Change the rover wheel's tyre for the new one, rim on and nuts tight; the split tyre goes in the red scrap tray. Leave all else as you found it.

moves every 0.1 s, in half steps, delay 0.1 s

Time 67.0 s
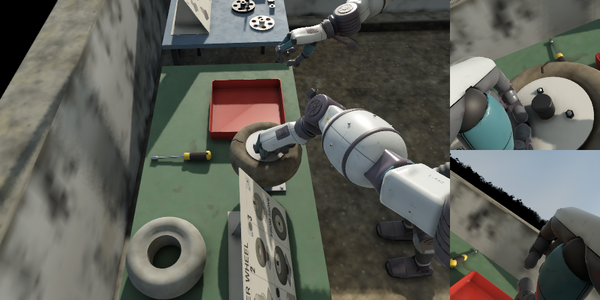C553 R542695492445582488420443482005t524540633i526577635m509554593e673645586 L528717410497599515597499524000t524455633i527431635m509445583e591625304

L504504506496392498500e449508615
L504502506496392498500t501489495i501509496m500499498e455508619
L502502508496394498500
L502504508496394496500e471508607
L500504506496422498500m500500498e482478586
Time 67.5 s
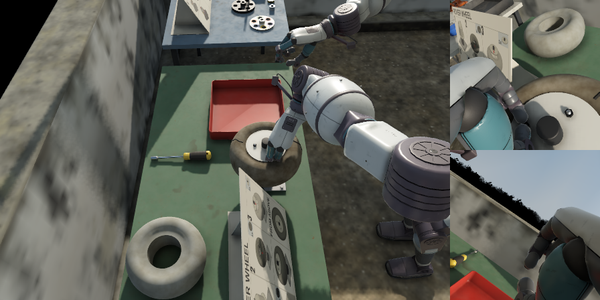C553 R542695492445582488420443482005t524540633i526577635m509554593e673645586 L529716410487599508541498591000t523455634i527431636m509444581e580629330

L498502504496464498500
hold
hold
L498504500500500500500t502491495i502509495
Lt501495498i501504498
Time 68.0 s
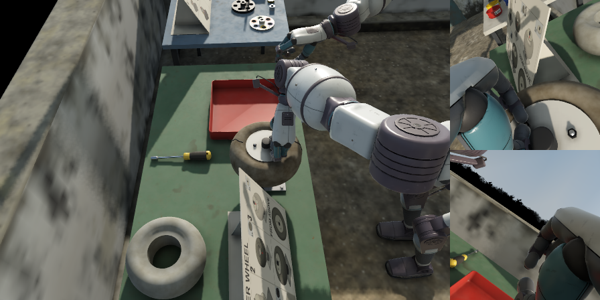C553 R542695492445582488420443482005t524540633i526577635m509554593e673645586 L529716411486599500496500600000t523455634i527431636m509444579e577627342

L498504500500508500500t500501500i500501500
L496504496500544500500i500499500e507476476
L496504494500584500500
L498502494500602500500t500501500i500498500e526462419
L496500494502606500500t500502500i500498500e534464407
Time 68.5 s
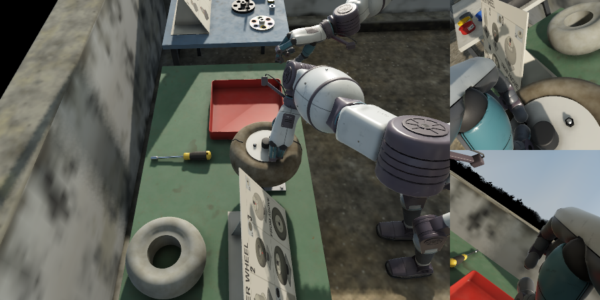C553 R542695492445582487420443482005t524540633i526577635m509554593e673645586 L529717411487599504528500596000t523456633i527430636m509444579e579623335

L496500494502608502500t500504500i499497500
L496500496502608502500t500504500e545486393
L494500498504606500500t500502500m500500502e550486397
L494498498504604500500t501499500m500501507e550488407
L496498498504594502500t501498500i500500499
